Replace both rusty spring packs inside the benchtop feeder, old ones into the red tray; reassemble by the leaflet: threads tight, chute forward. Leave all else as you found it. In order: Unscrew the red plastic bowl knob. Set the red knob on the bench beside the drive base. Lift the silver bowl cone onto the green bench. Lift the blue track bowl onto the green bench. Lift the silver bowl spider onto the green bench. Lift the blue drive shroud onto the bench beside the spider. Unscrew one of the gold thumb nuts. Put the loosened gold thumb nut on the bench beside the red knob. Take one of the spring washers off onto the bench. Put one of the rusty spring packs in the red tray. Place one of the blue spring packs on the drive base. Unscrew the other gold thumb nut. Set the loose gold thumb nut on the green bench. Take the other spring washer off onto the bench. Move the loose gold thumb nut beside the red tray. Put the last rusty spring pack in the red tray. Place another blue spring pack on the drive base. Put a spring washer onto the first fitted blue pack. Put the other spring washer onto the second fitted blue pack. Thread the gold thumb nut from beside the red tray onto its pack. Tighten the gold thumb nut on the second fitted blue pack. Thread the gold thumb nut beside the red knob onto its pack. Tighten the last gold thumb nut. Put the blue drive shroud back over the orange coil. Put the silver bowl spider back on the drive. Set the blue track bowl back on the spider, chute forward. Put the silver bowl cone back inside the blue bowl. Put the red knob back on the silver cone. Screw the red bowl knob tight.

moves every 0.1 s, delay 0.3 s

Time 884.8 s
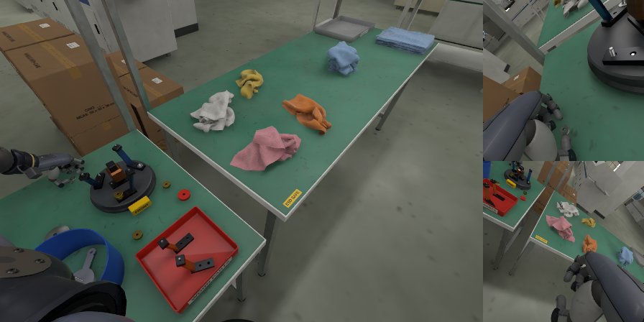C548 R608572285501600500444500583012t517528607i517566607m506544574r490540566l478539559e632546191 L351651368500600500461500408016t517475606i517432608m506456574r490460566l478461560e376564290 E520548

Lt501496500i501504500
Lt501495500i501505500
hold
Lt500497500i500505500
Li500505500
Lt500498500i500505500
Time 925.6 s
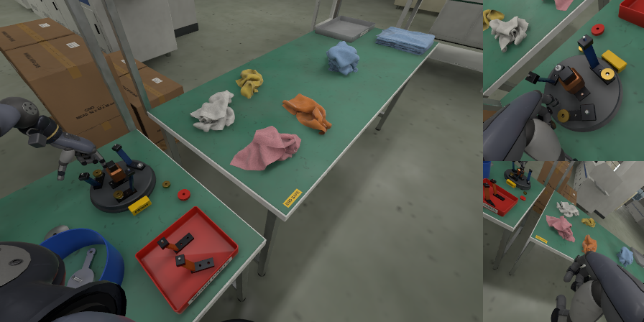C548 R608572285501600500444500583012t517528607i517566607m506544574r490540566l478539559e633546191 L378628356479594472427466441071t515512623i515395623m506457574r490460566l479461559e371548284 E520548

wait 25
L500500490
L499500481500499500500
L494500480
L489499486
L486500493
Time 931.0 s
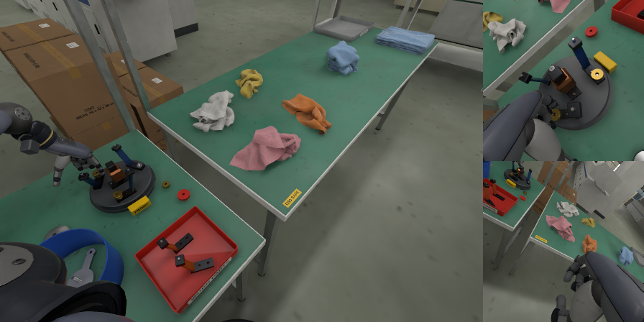C548 R608572285500600500444500583012t517528607i517566607m506544574r490540566l478539559e632546191 L377628350480594472427467441070t515512623i513398624m506457574r490460566l479461559e369545279 E520548

L493501498
L494500499i501493499
L495499500i501487498
L495499500i501488497
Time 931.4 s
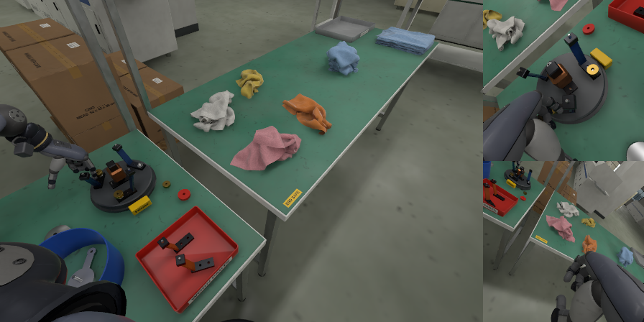C548 R608572285501600500444500583012t517528607i517566607m506544574r490540566l478539559e633546192 L375628349480594472427466441064t515512623i514409626m506457574r490460566l479461559e369544279 E520548

L495500502i500489497
L495500504i499491497
L495499506i498491496
L496500507i497492496
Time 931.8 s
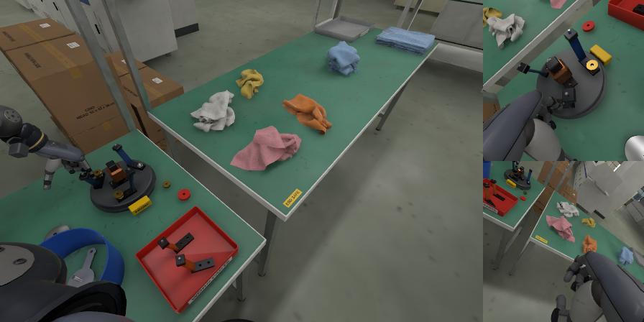C548 R608572285501600501444500583012t517528607i517566607m506544574r490540566l478539559e633546192 L372628348479594471427466441069t515512623i517399626m506457574r490460566l479461559e369544279 E520548

L497500509i496491496
L498500509
L500499508i496489495
L502499508i496488495
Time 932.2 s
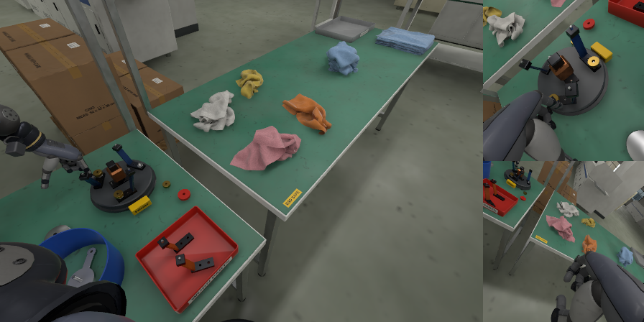C548 R608572285501600501444500583012t517528607i517566607m506544574r490540566l478539559e633546192 L370628350479593471427466441069t515512623i517399625m506457574r490460566l479461559e370545280 E520548

L501500500500500500500i496487494
L500500499
Li500488495
hold
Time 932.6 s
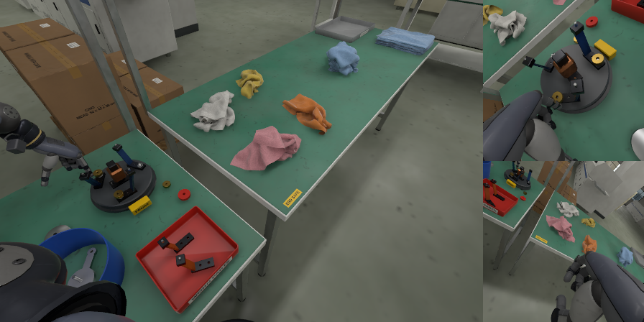C548 R608572285501600501444500583012t517528607i517566607m506544574r490540566l478539559e633546192 L369628351479593471427465441070t515512623i513397624m506457574r490460566l479461559e370546281 E520548

Li502490496
hold
Li503490496
Li503491496
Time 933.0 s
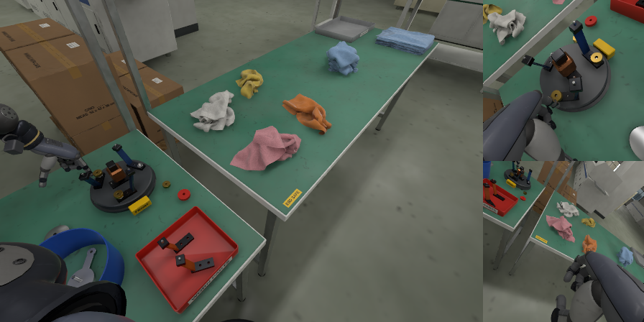C548 R608572285501600501444500583012t517528607i517566607m506544574r490540566l478539559e633546192 L368628350479593471427465441072t515512623i513394623m506457574r490460566l479461559e370546281 E520548

hold
Li503491496
L503499501501500499500i503491497
L501498501502500499500i504491497
L501494501
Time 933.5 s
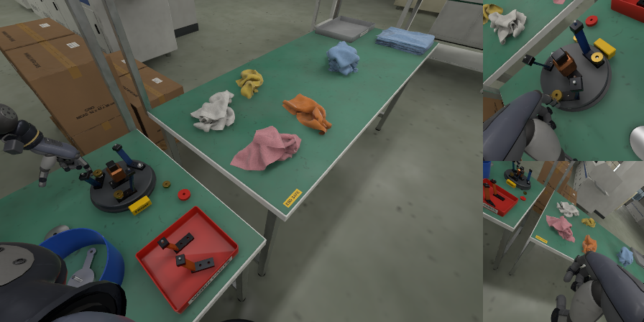C548 R608572285501600501444500583012t517528607i517566607m506544574r490540566l478539559e633546192 L368628350479593471428465441072t515512623i514394623m506457574r490460566l479461559e370546281 E520548

L504486502
L510483505i502495498
L518488509i501498499
L522495512i498505502
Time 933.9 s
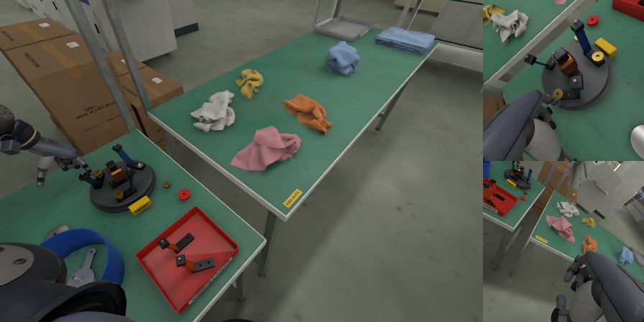C548 R608572285501600500444500583012t517528607i517566607m506544574r490540566l478539559e633546191 L368626350479594472428466440073t515512623i516391622m506457574r490460566l479461559e370544279 E520548

L524498514i498507503
R499500501 L519498511
L510498505
hold
